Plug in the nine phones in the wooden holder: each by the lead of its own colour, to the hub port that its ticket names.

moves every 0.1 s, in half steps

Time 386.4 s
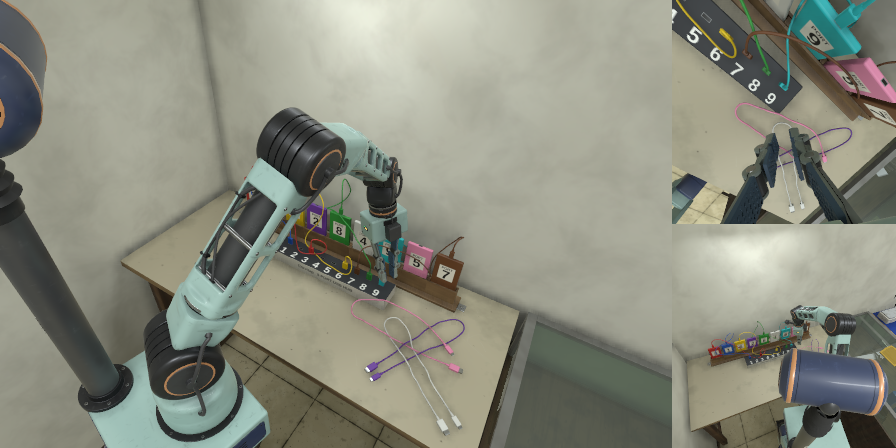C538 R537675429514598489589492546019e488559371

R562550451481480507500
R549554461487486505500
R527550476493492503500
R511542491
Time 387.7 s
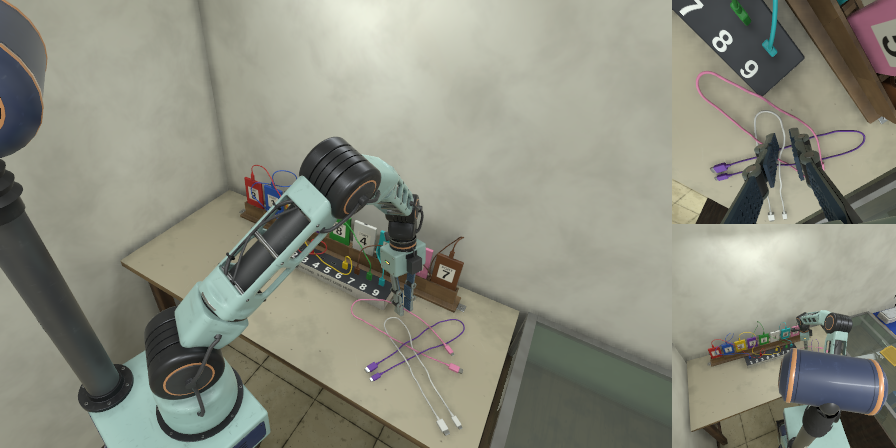C538 R547696420512598481584500554019e502572376

R505558491500498500500
R504546494
R501532497
R500520500
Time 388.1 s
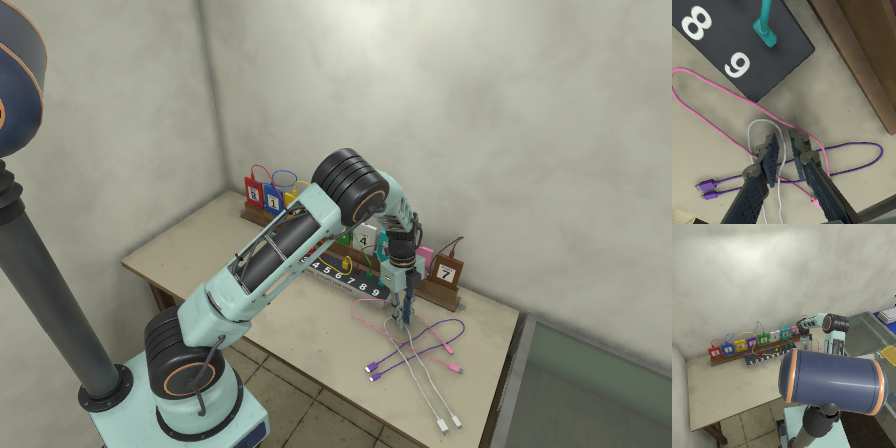C538 R547706419512598481584500554019e505577378

R499510498e507506497
hold
R501504497500500500497
hold
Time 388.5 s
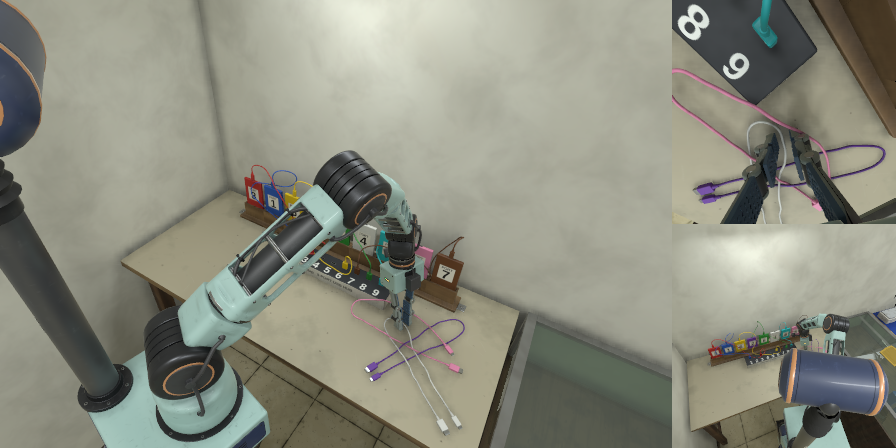C538 R547707419512598482584500554019e506577378

hold
hold
hold
R502504499500500500492
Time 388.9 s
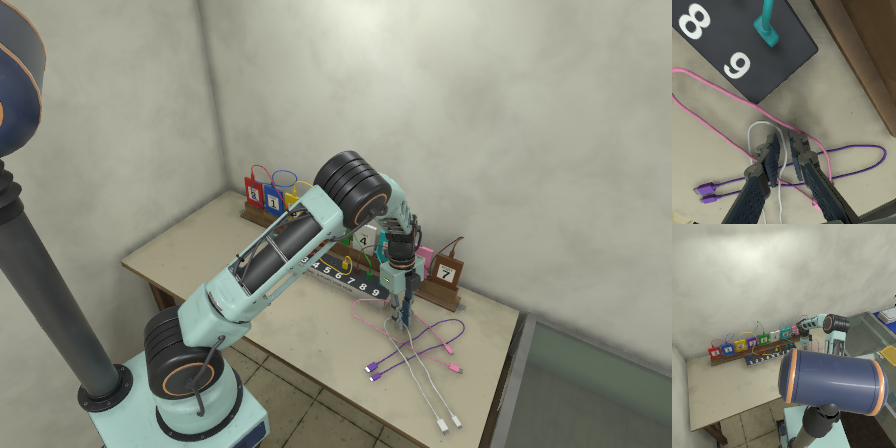C538 R547707419512598482584500554015e506577378

R502504499500500500492
R502504499500500500489
hold
R500502500
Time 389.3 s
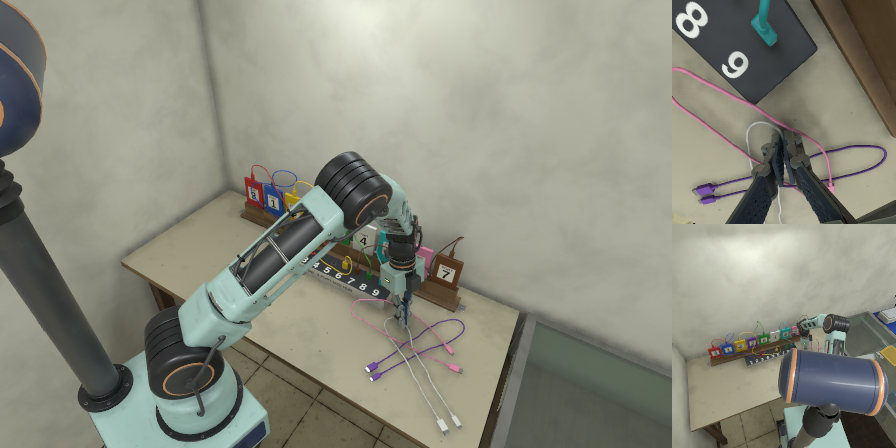C538 R547708419511598482584500554002e506578378

hold
hold
hold
R500482500
